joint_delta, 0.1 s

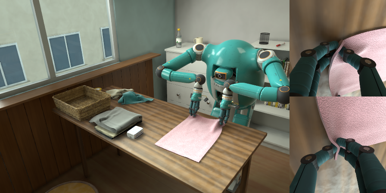R joints 78 47 -74 132 50 -94 100, 376 -86 797, 30 0 -95, 95 0 30, 0, tips 0 -7 146, 12 5 147, -12 5 148. L joints 76 53 -74 135 -130 92 98, 368 115 796, 28 0 -96, 96 0 28, 0, tips 0 8 146, 12 -7 148, -12 -3 148. Torso joints 435. Base. Camera 1603 653 1557, -66 -64 -40, -67 74 -6

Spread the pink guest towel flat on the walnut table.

R498501505495519504494501t500519490i500487494m500483491 L497503505498517494494500t500481491i500516493m500516492 B500500500
